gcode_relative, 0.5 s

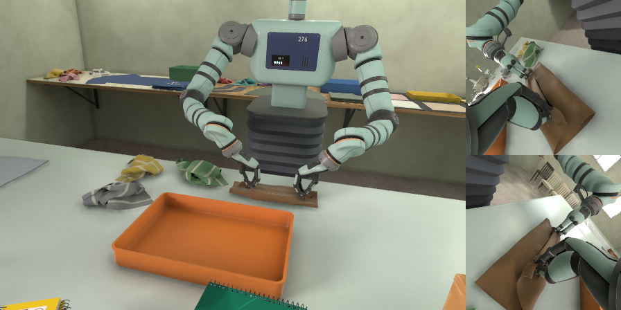R 433 -72 33, 0 1 -100, -1 100 1, 0, tips 14 39 102, 19 47 106, 4 44 104. L 432 104 31, 0 0 -100, 0 100 0, 0, tips 12 -38 102, 17 -47 105, 2 -45 104. Base. Camera 1283 77 470, -90 -22 -37, -25 97 3

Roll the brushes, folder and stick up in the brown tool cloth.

G4 P0
